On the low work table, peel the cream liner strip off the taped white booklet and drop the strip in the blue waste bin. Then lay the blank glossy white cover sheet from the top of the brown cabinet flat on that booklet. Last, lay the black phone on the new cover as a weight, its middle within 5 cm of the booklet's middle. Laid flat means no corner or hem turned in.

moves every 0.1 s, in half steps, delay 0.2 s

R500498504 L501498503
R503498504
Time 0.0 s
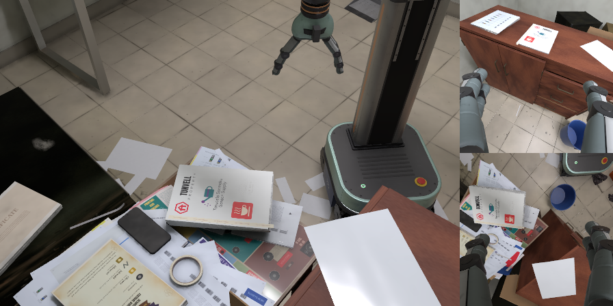C548 R539669468500600500600500507126t500425646i512574647m488574647e513581537 L722668421465550421407492536126t500575645i512426647m488426647e742659545

R506498501499500497500
R513498498497500494500
R520498493492502489500
R529498489491502483500
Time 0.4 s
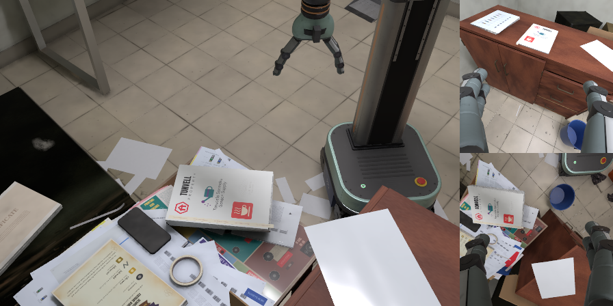C548 R540669467501600500600499507126t500425646i512574647m488574647e513579536 L722668421465550421407492536126t500575645i512426647m488426647e742659545

R536498485489502478500
R542496478486504476500e500502500
R549492470483506472500e499500502
R553486466481508469500e499506502
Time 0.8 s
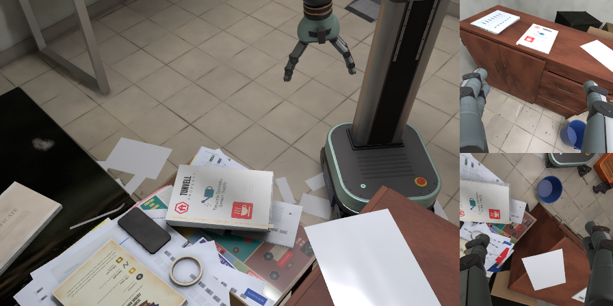C548 R547669464515599493599486506126t500425646i512574647m488574647e512583537 L722668421465550421407492536126t500575645i512426647m488426647e742659545

R559482460476510464500e499516506
R559474455473512462500e499522506
R558468452471514461500e498522508
R557458447468518459500e500526509
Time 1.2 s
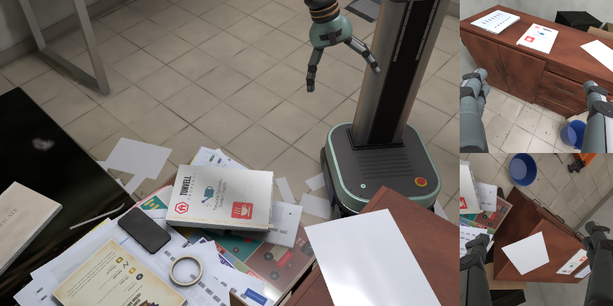C548 R557667456533592479594467503126t500425646i512574647m488574647e512584538 L722668421465550421407492536126t500575645i512426647m488426647e742659545

R553450445466520458500e498532512
R549442445464524457500e500538512
R540436444464528457500e501542514
R527432447464532457500e501544514
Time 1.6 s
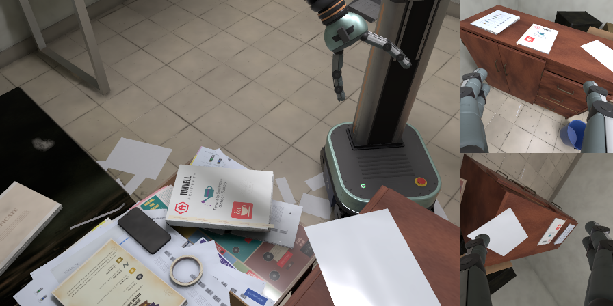C548 R571657442555568452579438503126t500425646i512574647m488574647e512589540 L722668421465550421407492536126t500575645i512426647m488426647e742659545

R512430449466536458500
R494430453469540460500
R478434458471544461500
R464444466476548461500
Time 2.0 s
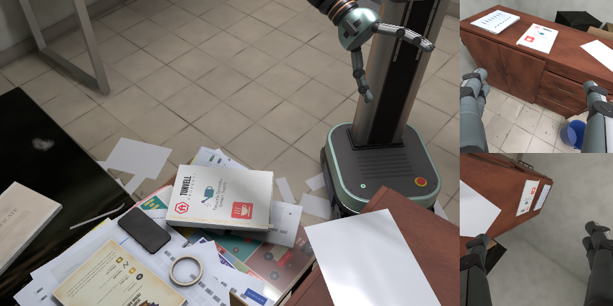C548 R576644431557539428560420504126t500425646i512574647m488574647e512597543 L722668421465550421407492536126t500575645i512426647m488426647e742659545

R452456476481550464500
R441468483486554467500
R433482493491554470500
R430496502498552471500
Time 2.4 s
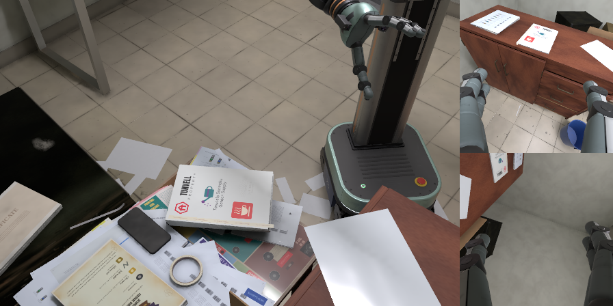C548 R566631421531510406534406501126t500425646i512574647m488574647e513607546 L722668421465550421407492536126t500575645i512426647m488426647e742659545

R430508511503550474500
R432522519506550476500
R439532528510548478500
R447540534514546478500
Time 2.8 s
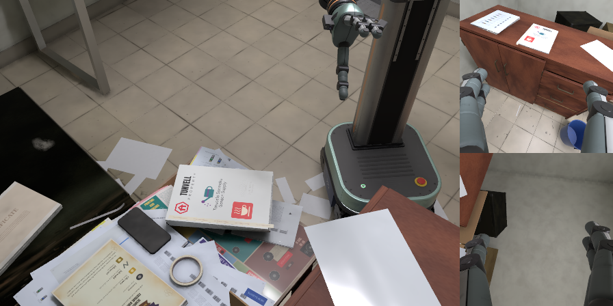C548 R551632421496507400513401493126t500425646i512574647m488574647e516615549 L722668421465550421407492536126t500575645i512426647m488426647e742659545

R455544539518540480500
R462546543520536484500
R470546545521532487500
R477544545521528487500
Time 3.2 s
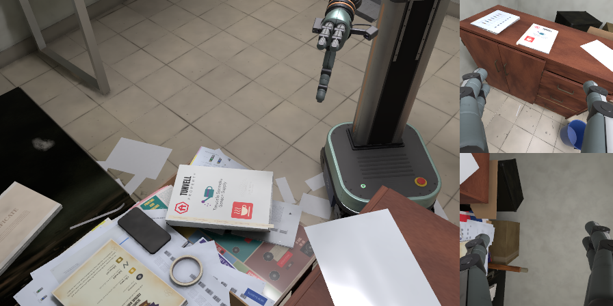C548 R540640427470519407495402482126t500425646i512574647m488574647e519623551 L722668421465550421407492536126t500575645i512426647m488426647e742659545

R486542542518524487500
R491538541517522489500
R496532537517518489500
R496526532516514493500
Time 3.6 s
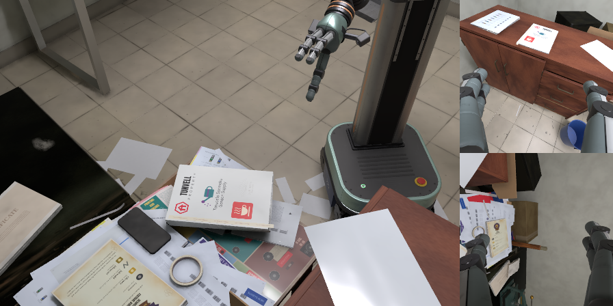C548 R535650436454536419481407470126t500425646i512574647m488574647e522628553 L722668421465550421407492536126t500575645i512426647m488426647e742659545

R499520527512510495500
R500514521509506496500
R499508513506504497500
hold
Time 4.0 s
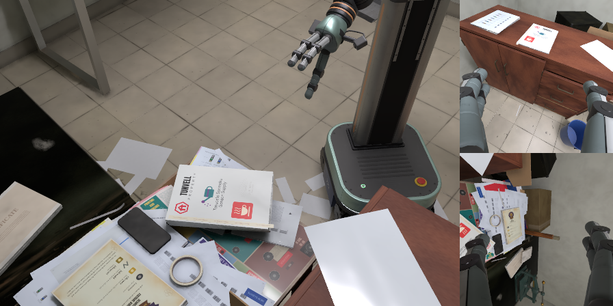C548 R534658444448548429471412462126t500425646i512574647m488574647e524632554 L722668421465550421407492536126t500575645i512426647m488426647e742659545

hold
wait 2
R501496503
R502494505
hold
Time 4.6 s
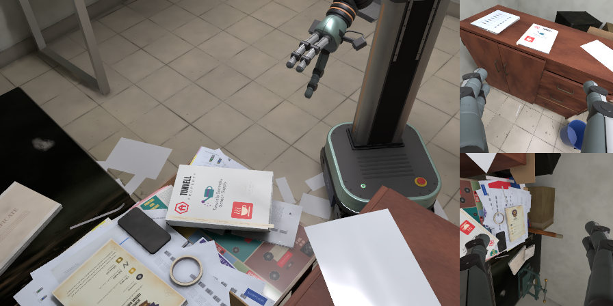C548 R534659445448550431470413460126t500425646i512574647m488574647e524632554 L722668421465550421407492536126t500575645i512426647m488426647e742659545

hold
hold
R501500503 L502500501
R501506503e504514500 L502506501e498506499
R501512503e503520499 L501512503e498514499
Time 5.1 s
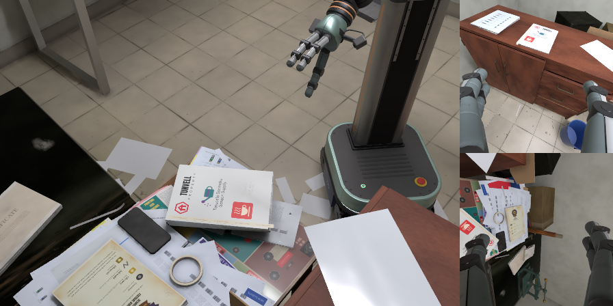C548 R534658445448550431470413460126t500425646i512574647m488574647e524631554 L722668421465550421407492536126t500575645i512426647m488426647e742659545

R501518503e501526498 L501520503e500524500
R501524503e501530498 L501526503e501530498
R499532502e501538498 L501534503e499536497
R499538502e503544499 L501538503e498540499
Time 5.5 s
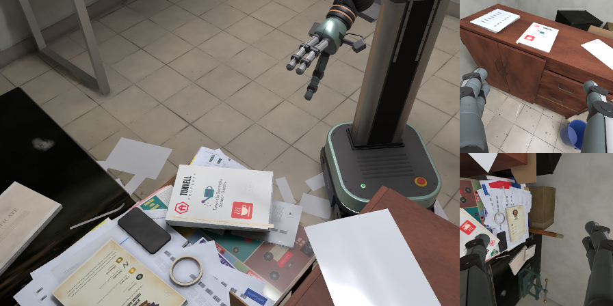C548 R534661445448550431470413460126t500425646i512574647m488574647e524635554 L722671421465550421407492536126t500575645i512426647m488426647e742662545

R501546503e508552502 L501546503e497544501
R501552503e511558504 L501550503e496544500
R501548503e510556503 L501548503e496544500
R501542503e504548500 L501542503e498542499
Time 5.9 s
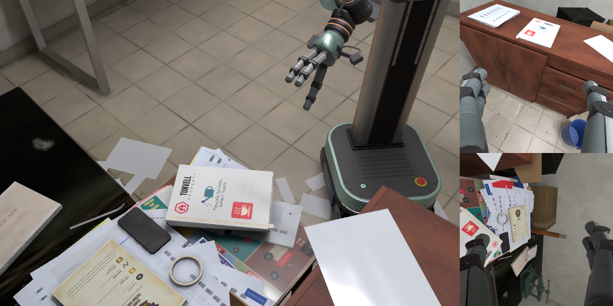C548 R534670445448550431470413460126t500425646i512574647m488574647e525643554 L722680421465550421407492536126t500575645i512426647m488426647e742670545

R501536503e501542498 L502538501e499540497
R501538503e501542498 L502540501e499542497
R501538503e501542498 L499538502e499542497
R501538503e499542497 L501538503e499542497
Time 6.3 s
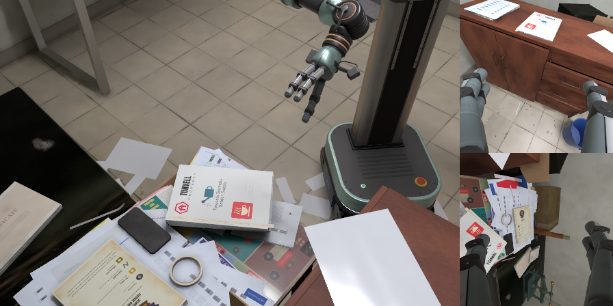C548 R534680445448550431470413460126t500425646i512574647m488574647e526654555 L723690421465550421407492536126t500575645i512426647m488426647e742679545

R499538502e501542498 L501538503e501542498
R499542502e503546499 L501542503e498542499
R501540503e503546499 L501542503e498542499
R501536503e501542498 L502538501e499542497
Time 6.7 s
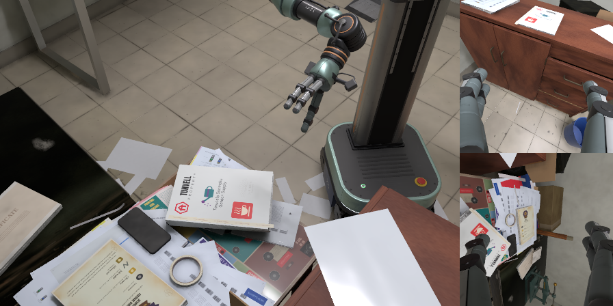C548 R534689445448550431470413460126t500425646i512574647m488574647e526662555 L723699421465550421407492536126t500575645i512426647m488426647e742688545

R501540503e503544499 L501540503e498542499
R501540503e503544499 L501540503e498542499
R501540503e501544498 L499540502e498542499
R501538503e499542497 L500538500e499542497
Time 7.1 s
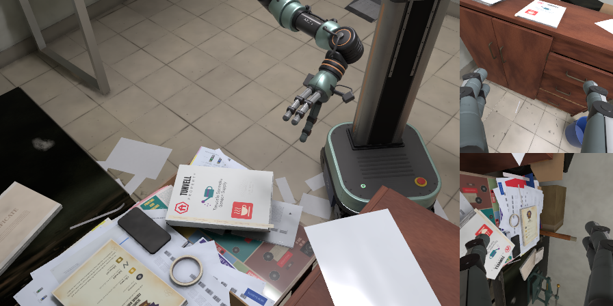C548 R534698445448550431470413460126t500425646i512574647m488574647e526672555 L723708421465550421407492536126t500575645i512426647m488426647e742697545

R499538502e499542497 L502538501e501542498
R499540502e503544499 L501540503e500542500
R501540503e503546499 L501542503e500542500
R501538503e501544498 L501538503e500542500
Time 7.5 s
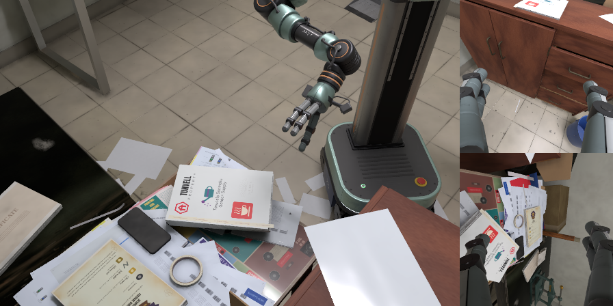C548 R534707445448550431470413460126t500425646i512574647m488574647e526680555 L722716421465550421407492536126t500575645i512426647m488426647e742706545

R501540503e503544499 L501540503e500542500
R499540502e501544498 L501540503e498542499
R501540503e503544499 L500542500e498542499
R501538503e501542498 L500538500e499542497
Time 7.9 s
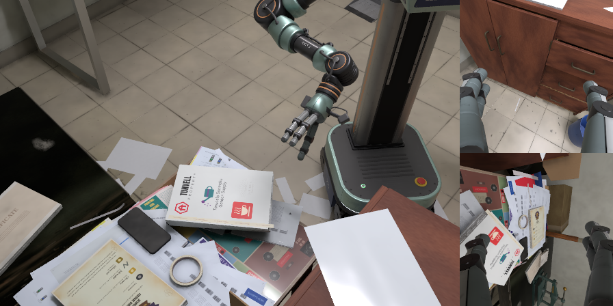C548 R534716445448550431470413460126t500425646i512574647m488574647e526689555 L722725421465550421407492536126t500575645i512426647m488426647e742715545

R501538503e501542498 L502538501e501542498
R499540502e501544498 L501540503e500544500
R499538502e501542498 L501538503e500542500
R501540503e503544499 L501540503e498542499
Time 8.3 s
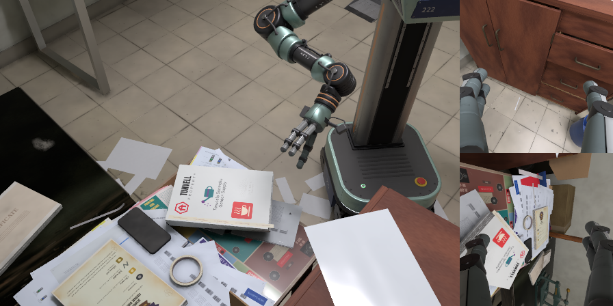C548 R534725445448550431470413460126t500425646i512574647m488574647e526698555 L722734421465550421407492536126t500575645i512426647m488426647e742724545

R501538503e501542498 L501538503e500542500
R501540503e503546499 L499542502e498542499
R499538502e501544498 L500540500e498542499
R499540502e503544499 L502540501e498542499
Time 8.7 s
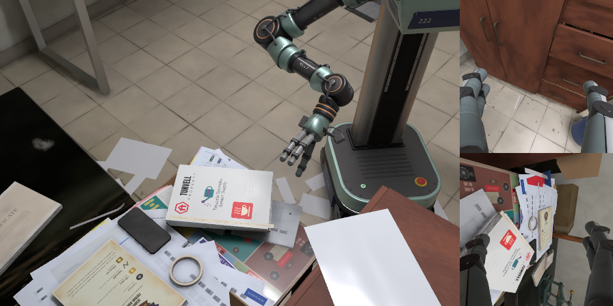C548 R534733445448550431470413460126t500425646i512574647m488574647e526707555 L722743421465550421407492536126t500575645i512426647m488426647e742733545

R501536503e501540498 L502536501e501540498
R501536503e499540497 L501536503e501540498
R501532503e496536495 L501532503e501540498
R499526502e492530493 L501528503e502540497
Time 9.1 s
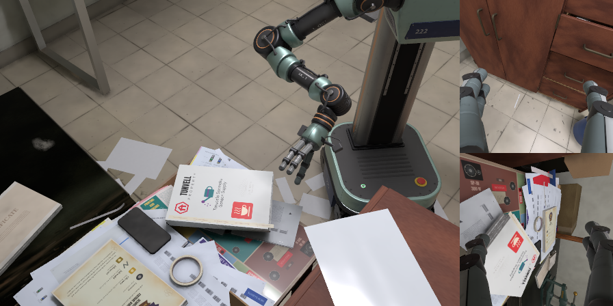C548 R534741445448550431470413460126t500425646i512574647m488574647e526716555 L723751421465550421407492536126t500575645i512426647m488426647e742742545

R500520500e494524494 L500520500e502530497
R502512501e499518497 L500512500e499518497
R501504503
L501502503
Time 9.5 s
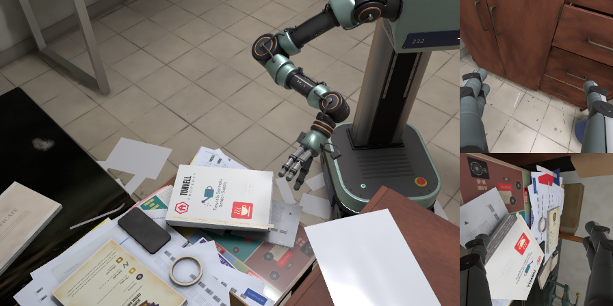C548 R534748445447550431470413460126t500425646i512574647m488574647e524722554 L723758421465550421407492536126t500575645i512426647m488426647e742750545

hold
hold
hold
R497518496t500501500i500499500m500499500
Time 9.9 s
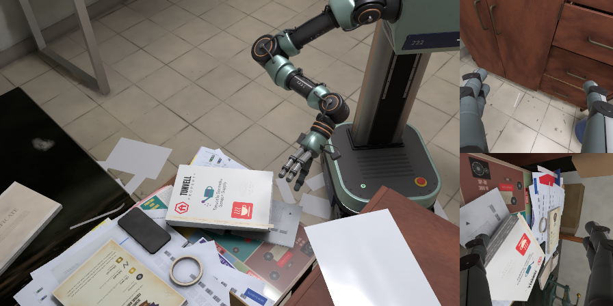C548 R534749445448550431470413460126t500425646i512574647m488574647e524722554 L723759421465550421407492536126t500575645i512426647m488426647e742750545

R491538491t500510500i500490500m500490500
R487558486t500512500i500488500m500488500
R486566483t500511500i500489500m500489500
R488568484t500508499i500490499m500490499
